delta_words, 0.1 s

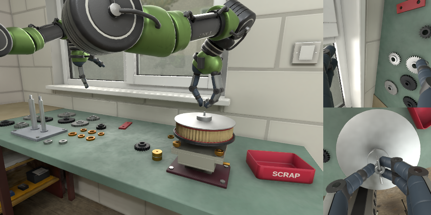R 136 94 537, 2 100 3, 78 0 -63, 6, tips 0 -11 145, 12 12 147, -12 13 147. L -347 27 915, 28 72 63, -32 69 -65, 126, tips 0 75 145, 12 -74 147, -12 -74 147. Base. Camera 315, 0 21 98, 100 -2 0

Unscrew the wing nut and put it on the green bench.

R right 9 up 13 away 11 cw 7 tipleft 1 close 6t500510496i500493497m500492497 L left 1 B500500500
